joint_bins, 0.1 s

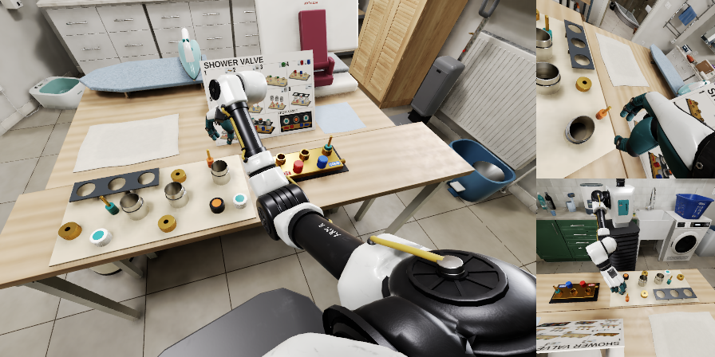R joints 48 2 77 20 -90 -27, 643 -193 135, -1 0 -100, 85 52 -1, 36, tips 15 21 124, 24 72 125, 6 73 125, -10 40 66, -22 39 60. Torso joints 335. Base. Camera 82 -41 630, 54 -32 -78, -48 -88 2

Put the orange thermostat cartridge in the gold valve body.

133 123 115 127 133 120 96 128 128 128 128 128 128 128 128 128 128 128 128 128 128 128 128 128 128 128
